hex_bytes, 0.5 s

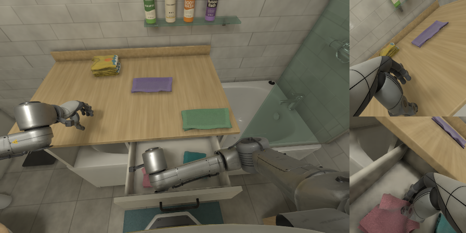R -95 741 275, 3 98 -20, -15 20 97, 3, tips 17 43 134, 25 62 135, 7 62 135, -11 57 132. L -394 562 412, 1 100 9, -8 9 -99, 55, tips 13 -15 134, 25 -87 135, 6 -87 135, -12 -87 131. Base. Head -5 52. Camera 1515, 0 79 61, 100 0 0

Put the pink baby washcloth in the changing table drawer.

7ED95595C6A48027F4FFF8008008008008008008008008008007E9800800800800800800800771800800800800800800800800800800800800800800800800800
